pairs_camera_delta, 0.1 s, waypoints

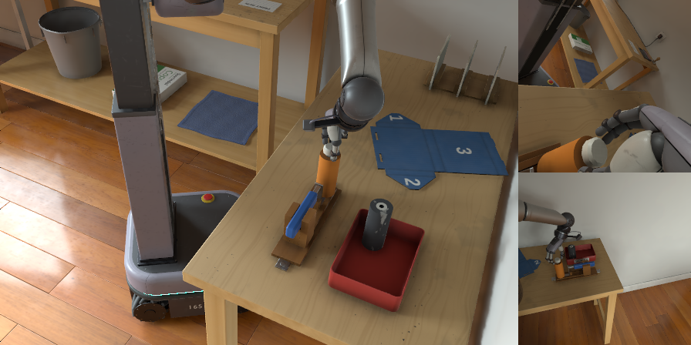R 143 -49 1035, -3 76 65, -7 -65 75, 38, tips 12 14 104, 20 64 105, 5 65 105, -8 34 55. Base. Camera 773, 3 -75 -66

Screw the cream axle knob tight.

position x=+0 y=+0 z=+0 rotation rx=+0.9 ry=-24.1 rz=-21.1 grip=-1 thumb thumb_x=+0 thumb_y=+1 thumb_z=+0 index index_x=+0 index_y=+0 index_z=+0 middle middle_x=+0 middle_y=+0 middle_z=+0 ring ring_x=+0 ring_y=+0 ring_z=+0 | base forward=+0 left=+0 turn_left=+0.0
